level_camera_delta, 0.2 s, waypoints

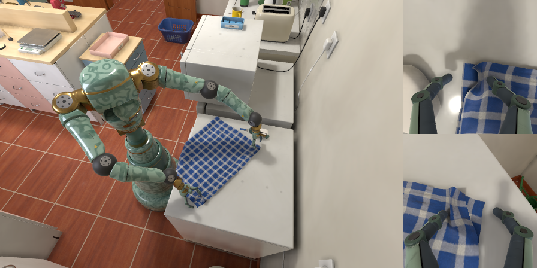R -53 915 262, 62 68 -39, -53 0 -85, 54, tips 0 -33 96, 0 32 97. L 264 912 547, 24 95 -20, -65 0 -76, 40, tips 0 26 96, 0 -26 97. Camera 1784, -3 83 56, 100 3 0

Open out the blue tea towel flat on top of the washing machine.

R503484500501500502501t500500501i500500500 L494488496500500500501t500501500i500500500
